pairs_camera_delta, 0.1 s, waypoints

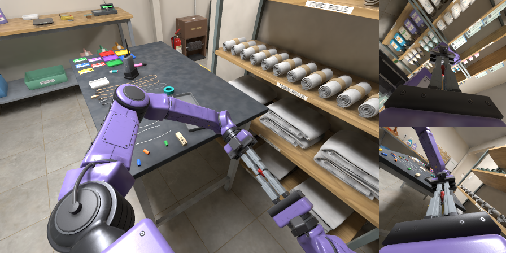R 217 146 534, -45 -69 56, 63 -70 -35, 12. L 213 129 560, 45 69 -56, 63 -70 -35, 11. Camera 556, 0 -74 -68

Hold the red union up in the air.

R: position x=-1 y=+1 z=+0 rotation rx=-0.5 ry=-0.1 rz=+0.0 grip=-1 | L: position x=+0 y=-1 z=+0 rotation rx=+0.3 ry=+0.1 rz=-0.4 grip=-9
